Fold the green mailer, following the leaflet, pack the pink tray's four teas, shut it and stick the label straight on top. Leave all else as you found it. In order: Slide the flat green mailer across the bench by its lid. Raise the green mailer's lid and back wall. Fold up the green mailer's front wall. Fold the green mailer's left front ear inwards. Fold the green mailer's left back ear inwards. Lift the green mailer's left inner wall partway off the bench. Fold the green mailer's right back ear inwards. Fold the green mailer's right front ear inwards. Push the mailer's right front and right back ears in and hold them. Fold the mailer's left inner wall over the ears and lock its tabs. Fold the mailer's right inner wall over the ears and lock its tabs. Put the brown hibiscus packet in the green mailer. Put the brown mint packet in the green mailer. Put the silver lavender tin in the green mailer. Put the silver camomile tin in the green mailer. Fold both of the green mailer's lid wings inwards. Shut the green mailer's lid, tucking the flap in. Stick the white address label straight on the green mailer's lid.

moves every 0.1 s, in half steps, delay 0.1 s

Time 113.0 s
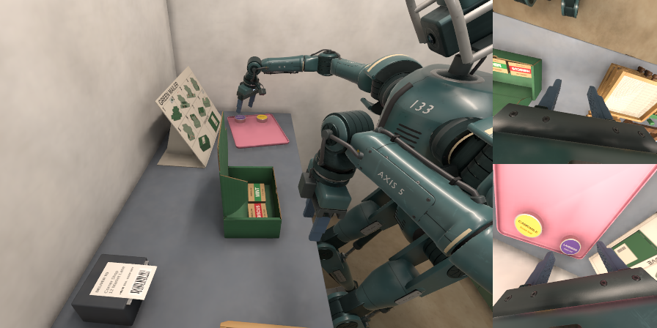C535 R498632550480597515439500420080e583572528 L534603341491600500500500400051e574558275

hold
R498500499
R498500499
R497502501
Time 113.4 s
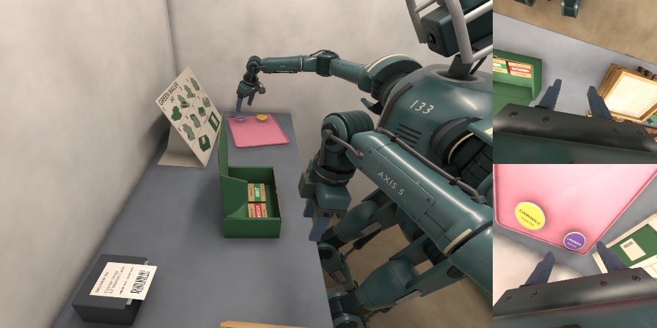C535 R498632552479597516440500420080e583573528 L534603341491600500500500400051e574558275

R496514502
R493532507
R488558514
R485574519
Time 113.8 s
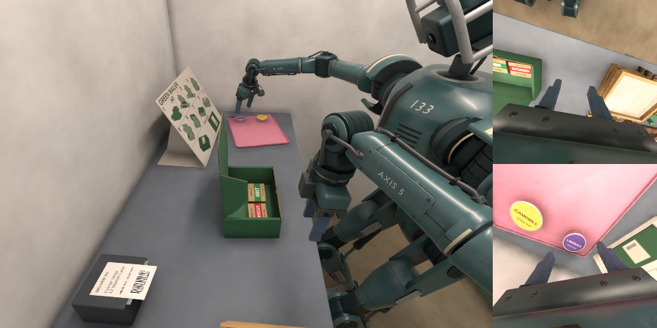C535 R496638554479597516439500420080e580575527 L534603341491600500500500400051e574558275

R488568518
R491546513
R495520507
R497506501
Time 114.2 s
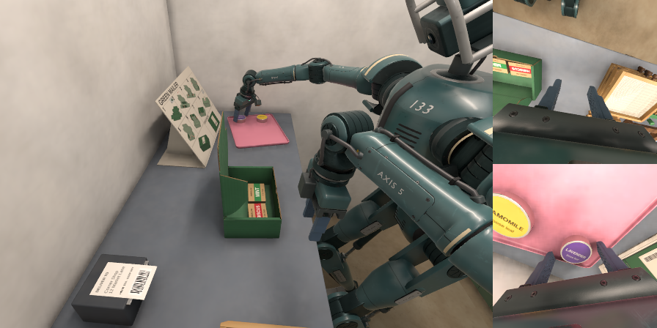C535 R494649556479597516439500420080e576579524 L534603341491600500500500400051e574558275

hold
R500500500500500500497
hold
R502500501500500500497
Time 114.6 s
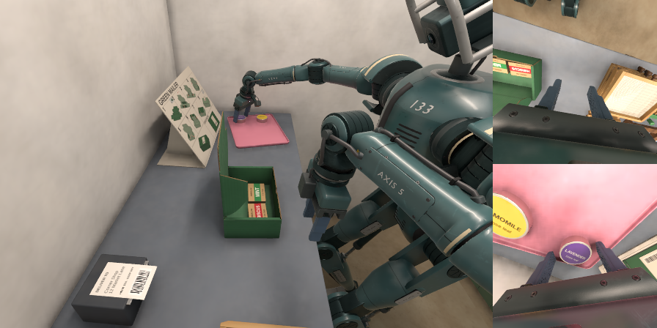C535 R494649556479597516440500420077e575579524 L534603341491600500500500400051e574558275

hold
R500502500500500500497
hold
R498500499500500500497
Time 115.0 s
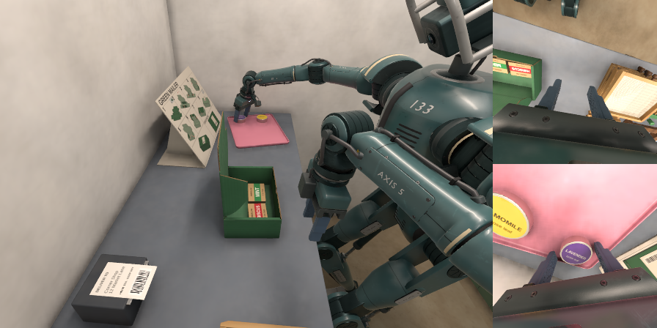C535 R494649556479597516440500420071e575579524 L534603341491600500500500400051e574558275

hold
R500500500500500500497
hold
R500500500500500500497
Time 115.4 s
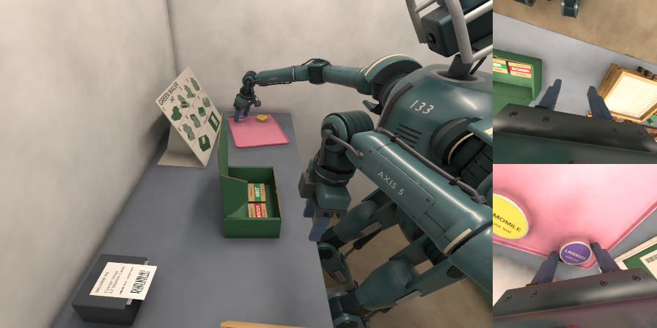C535 R494649556479597516440500420065e575579523 L534603341491600500500500400051e574558275

hold
R500500500500500500497
hold
R500500500500500500497
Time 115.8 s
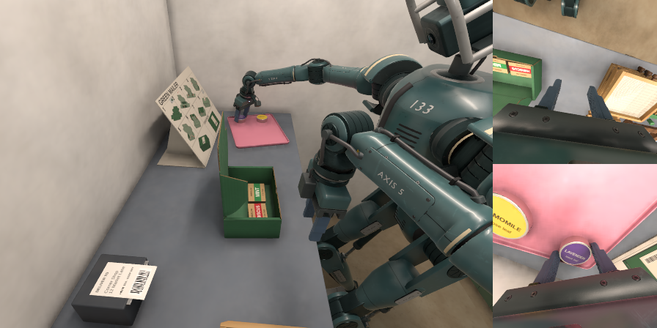C535 R494649556479597516440500420059e575579523 L534603341491600500500500400051e574558275

hold
R500500500500500500497
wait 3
R500480500
R500456500
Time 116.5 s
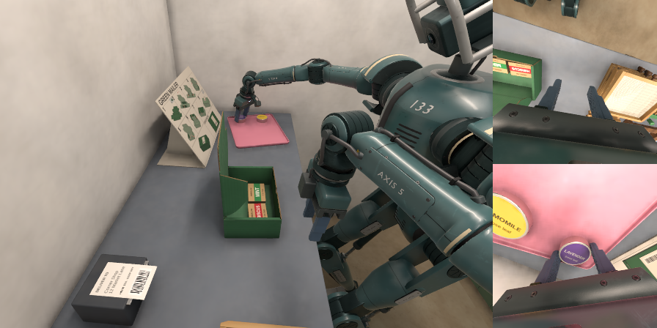C535 R494649556479597516440500420056e575579524 L534603341491600500500500400051e574558275

R501418496
R503394485
R507396451500492500500e535458519
R512422411500484500500
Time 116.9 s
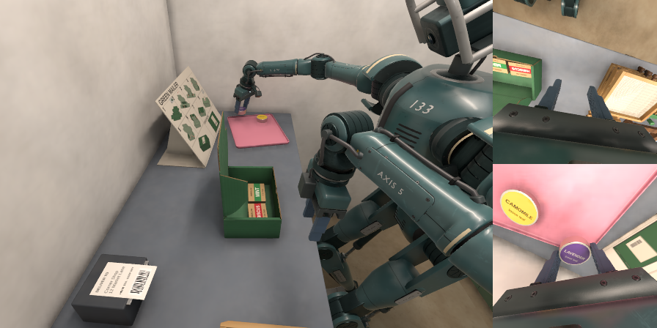C535 R494631554479596516440500420056e580572527 L534603341491600500500500400051e574558275

R517458379498480499500
R521484367498480499500
R521498359498478499500
R520502357500478500500
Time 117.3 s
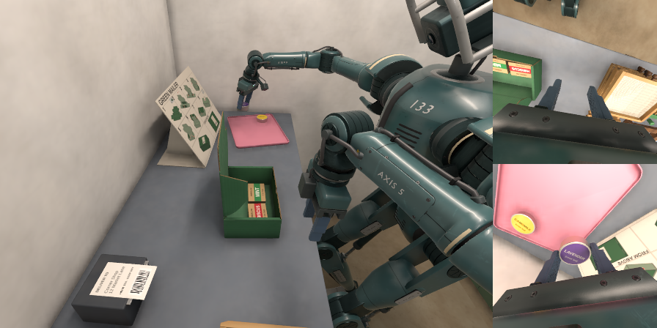C535 R498623530477596513452500412056e587570530 L534603341491600500500500400051e574558275

R520502357500478500500
R522502358498478499500
R519500358498478499500e471500490
R519500358498480499500e460498485
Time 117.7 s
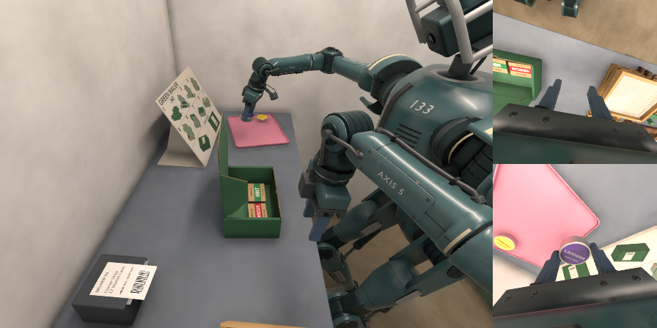C535 R503623501475596509466500406056e584570529 L534603341491600500500500400051e574558275

R519498358498480499500e447496478
R521500359498478499500
R521498359498478499500
R518498360498478499500
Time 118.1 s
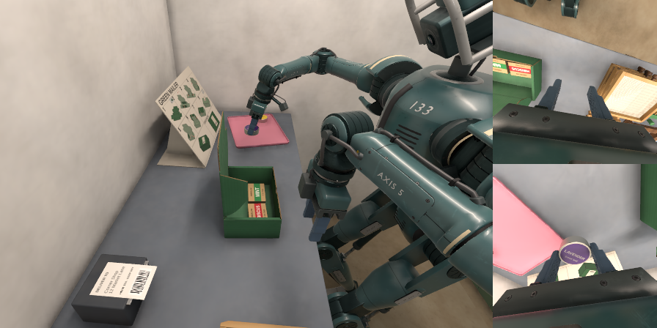C535 R508622471474596505480500402056e572570523 L534603341491600500500500400051e574559275

R513500361500478500500
R504502360500480500500
R492504359500482500500
R479504360498484499500
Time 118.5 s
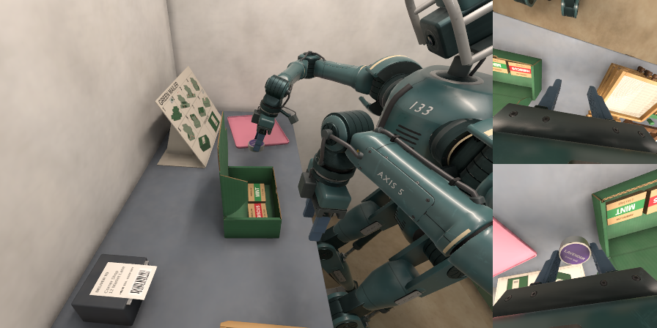C535 R510622442474597502495501400056e554571508 L534603341491600500500500400051e574559275

R473506363498490499500
R470508363
R469508368
R471506376
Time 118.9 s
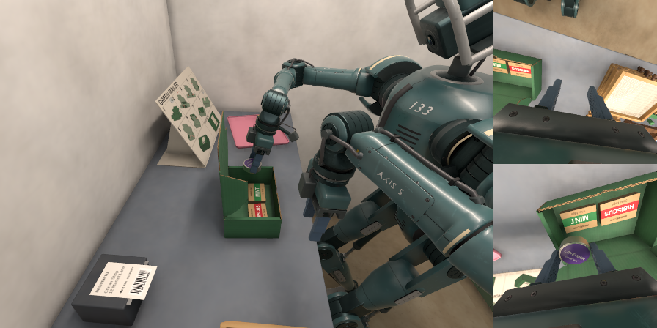C535 R505624413475597500501500400056e539573483 L534603341491600500500500400051e574559275

R477504407499500502500
R485504441
R491502474
hold
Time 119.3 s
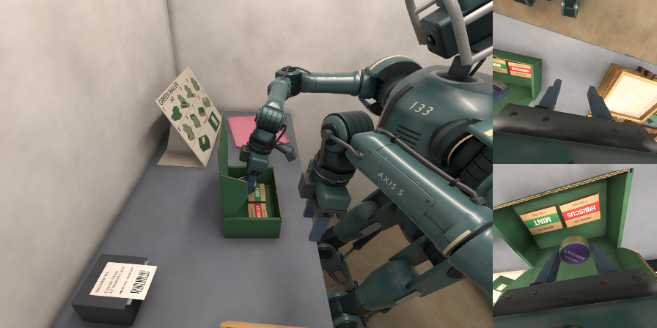C535 R502625397475597500501500400056e536573470 L534603340491600500500500400051e574559275

R498500499
hold
R499502502
R496512502
R492528502
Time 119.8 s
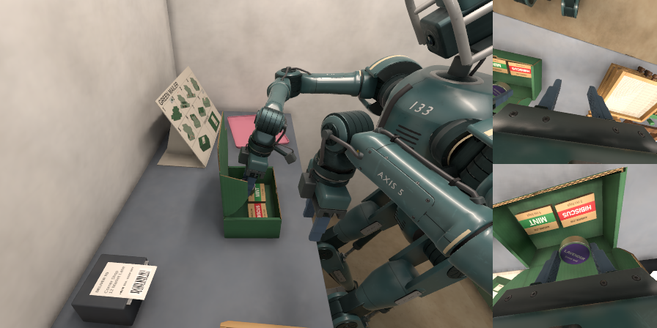C535 R501625396474597500501500400056e536573469 L534603341491600500500500400051e574559275

R486554500
R481574499
R478584500
R478580500
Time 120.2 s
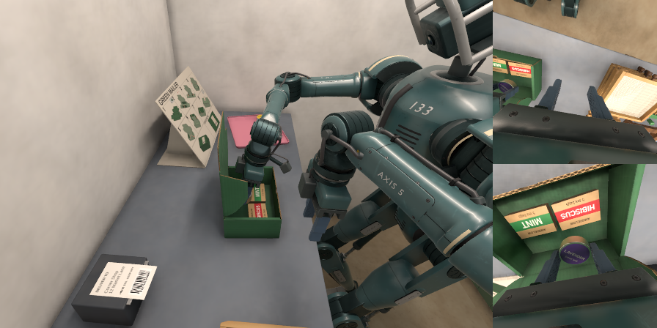C535 R498635396475597500501500400056e536578468 L534603341491600500500500400051e574559275

R484562502
R490540500500500500509
R496520499
hold
